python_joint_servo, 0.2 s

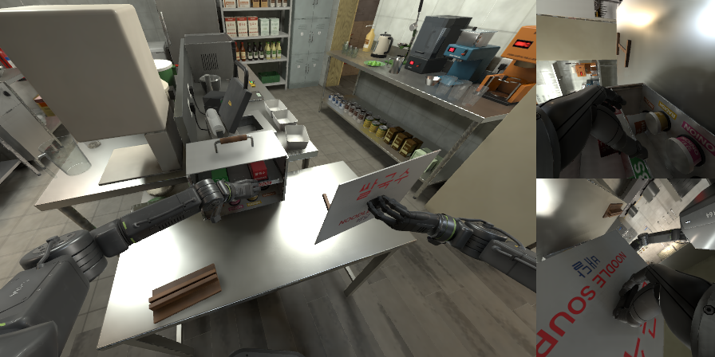R joints 8 78 -33 100 2 53 -29, 479 -285 262, 87 49 3, -49 87 0, 35, tips 12 20 104, 18 52 104, 2 82 105, -11 56 102, -23 58 92. L joints 49 41 -68 95 39 -33 -34, 608 115 134, 70 14 -71, -19 98 0, 77, tips 13 6 104, 17 -84 105, 4 -84 105, -10 -85 102, -24 -85 88. Torso joints 758. Base. Camera 135 3 672, 72 4 -70, 5 -100 0
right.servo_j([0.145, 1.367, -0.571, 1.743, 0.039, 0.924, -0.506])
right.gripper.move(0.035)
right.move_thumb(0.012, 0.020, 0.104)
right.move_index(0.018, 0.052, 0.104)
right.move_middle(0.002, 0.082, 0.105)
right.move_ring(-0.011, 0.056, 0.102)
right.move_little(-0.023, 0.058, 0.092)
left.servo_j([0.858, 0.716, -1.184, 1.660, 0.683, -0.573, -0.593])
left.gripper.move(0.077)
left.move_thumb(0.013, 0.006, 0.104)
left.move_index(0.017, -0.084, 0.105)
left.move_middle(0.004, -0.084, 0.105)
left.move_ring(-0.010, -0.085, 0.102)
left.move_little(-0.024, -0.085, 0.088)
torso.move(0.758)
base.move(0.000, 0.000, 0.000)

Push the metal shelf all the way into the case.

right.servo_j([0.145, 1.367, -0.570, 1.744, 0.040, 0.924, -0.506])
right.gripper.move(0.019)
right.move_thumb(0.015, 0.052, 0.091)
right.move_index(0.017, 0.052, 0.104)
right.move_middle(0.004, 0.045, 0.097)
left.servo_j([0.886, 0.706, -1.201, 1.607, 0.733, -0.546, -0.635])
left.move_thumb(0.012, 0.006, 0.105)
left.move_middle(0.003, -0.084, 0.105)
left.move_ring(-0.011, -0.084, 0.102)
left.move_little(-0.024, -0.084, 0.088)
